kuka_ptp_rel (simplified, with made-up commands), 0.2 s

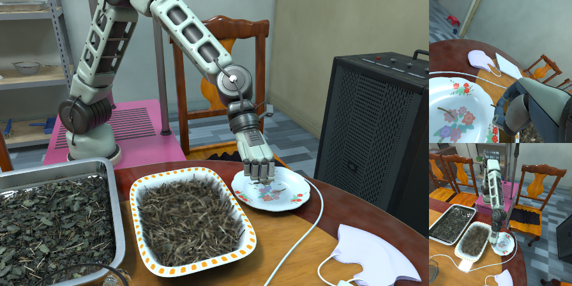R joints -50 27 -18 99 -41 23 69, 876 307 63, 11 1 -99, 99 2 11, 0, tips 15 32 90, 16 43 92, 5 37 54, -8 35 49, -18 34 44. Camera 1377 40 451, -84 27 -46, 31 95 0

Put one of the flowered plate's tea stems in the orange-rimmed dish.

PTP_REL {A1 5.03, A2 -3.24, A3 2.23, A4 2.27, A5 2.67, A6 0.22, A7 -5.96}
